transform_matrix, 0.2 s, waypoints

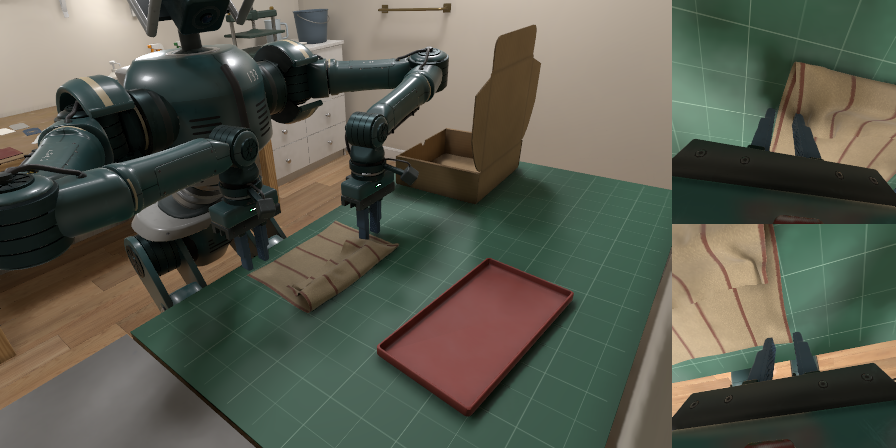R 271 -108 43, 0 1 -100, 0 -100 -1, 26. L 351 121 17, 0 -1 -100, 0 -100 1, 26. Base. Camera 827 -479 468, -60 63 -49, 75 66 -6
right matrix: 1.000 0.004 0.000 0.271 0.004 -1.000 0.008 -0.108 0.000 -0.008 -1.000 0.043; gripper: 0.026
left matrix: 1.000 -0.001 0.005 0.351 -0.001 -1.000 -0.009 0.121 0.005 0.009 -1.000 0.017; gripper: 0.026
base: 0.000 0.000 0.000

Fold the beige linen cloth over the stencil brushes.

left matrix: 1.000 -0.001 0.002 0.325 -0.001 -1.000 -0.008 0.119 0.002 0.008 -1.000 0.023
